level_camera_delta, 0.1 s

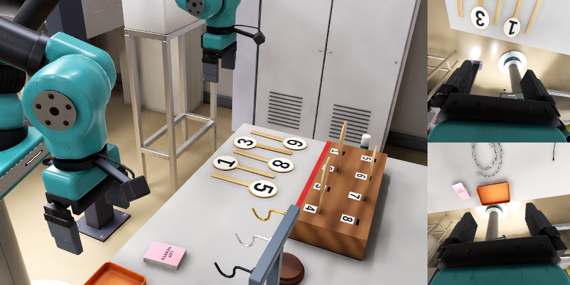R -169 397 458, 3 100 -1, -44 0 -90, 94. L 17 396 1044, 0 100 0, -44 0 -90, 94. Camera 648, 0 51 86, 100 0 0

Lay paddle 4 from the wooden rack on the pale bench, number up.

R531507526496500491500 L500500500
